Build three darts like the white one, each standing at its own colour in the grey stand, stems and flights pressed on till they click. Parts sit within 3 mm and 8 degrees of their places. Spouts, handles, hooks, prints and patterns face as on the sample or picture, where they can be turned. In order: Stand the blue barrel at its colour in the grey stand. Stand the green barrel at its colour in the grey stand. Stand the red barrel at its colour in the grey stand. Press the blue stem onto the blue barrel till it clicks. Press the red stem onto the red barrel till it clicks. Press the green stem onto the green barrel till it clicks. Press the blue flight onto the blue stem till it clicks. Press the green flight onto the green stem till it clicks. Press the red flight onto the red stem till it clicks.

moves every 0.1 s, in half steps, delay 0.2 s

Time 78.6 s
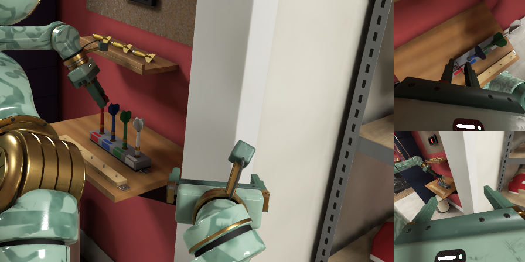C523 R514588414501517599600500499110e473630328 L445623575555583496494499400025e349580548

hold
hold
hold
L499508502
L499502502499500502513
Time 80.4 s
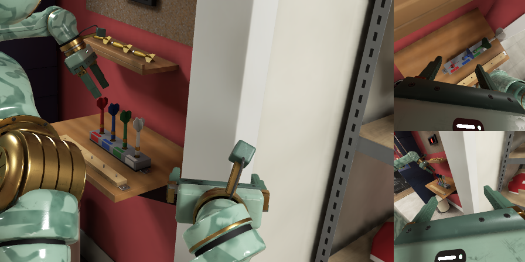C523 R514588414501517599600500499110e473630328 L442610569555583496494499400080e344576546

L460478442
L473486459
L487494481
L496498494
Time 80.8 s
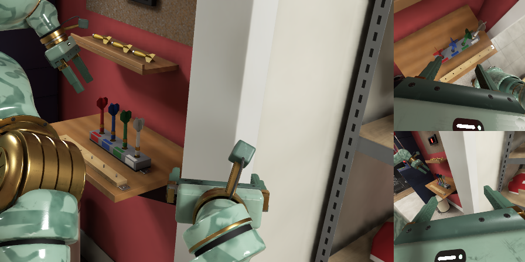C523 R514588414501517599600500499110e473630328 L433604557555583497494499400080e334574540

hold
hold
hold
hold
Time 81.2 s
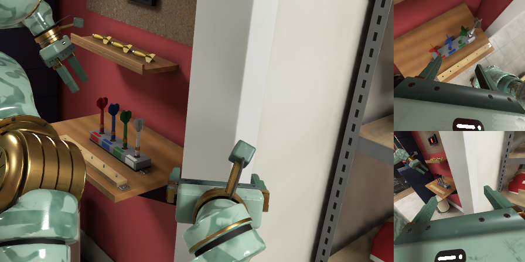C523 R514588414501517599600500499110e473630328 L433604555555583496494499400080e334574540

hold
hold
hold
hold
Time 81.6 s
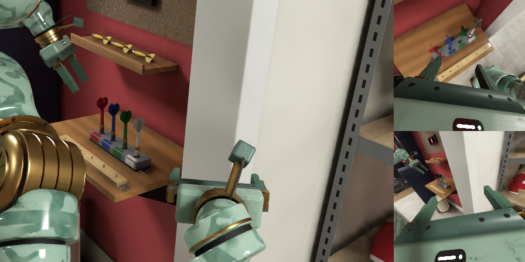C523 R514588414501517599600500499110e473630328 L433604555555583496494499400080e334574540

hold
hold
hold
hold
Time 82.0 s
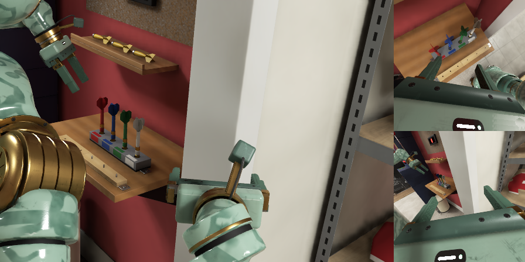C523 R514588414501517599600500499110e473630328 L433604555555583496494499400080e334574540

done
